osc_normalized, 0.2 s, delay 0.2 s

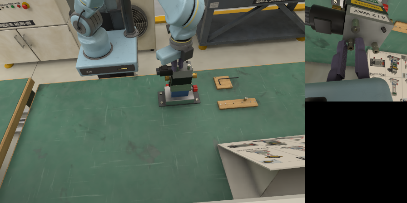R 437 382 214, 0 1 -100, -44 90 1, 15. Base. Camera 873 287 654, -56 -1 -83, 6 100 -5

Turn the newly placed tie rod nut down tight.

[-0.009, -0.017, -0.001, 0.000, -0.011, 0.673, 0.58, 0.000, 0.000, 0.000]
